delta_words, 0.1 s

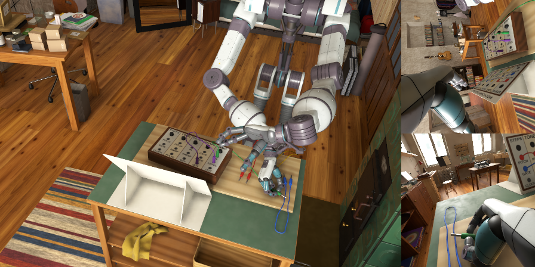R 397 1231 1018, 44 74 -51, -76 0 -65, 0, tips 24 42 133, 28 70 135, 9 54 83. L 152 861 885, -75 53 -41, 48 0 -88, 119, tips 21 14 152, 30 -130 154, 6 -130 154. Base. Camera 2044, 3 66 75, 100 -4 0

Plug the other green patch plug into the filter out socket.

R right 1 up 25 away 3t503520490i504482489m500501498 Lt500500500i500500500m500500500 B500500500
